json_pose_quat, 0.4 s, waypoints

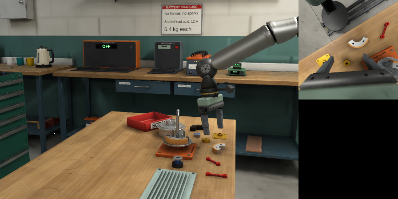R 482 -28 65, -16 7 -99, 42 91 0, 93. Camera 418 1104 406, 26 -94 -21, -96 -27 0
{"arm": {"position": [0.482, -0.028, 0.065], "rotation": [0.084, -0.216, -0.973, -0.017], "gripper": 0.093}}

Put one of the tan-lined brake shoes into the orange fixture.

{"arm": {"position": [0.456, 0.030, 0.045], "rotation": [0.087, -0.159, -0.983, -0.015]}}
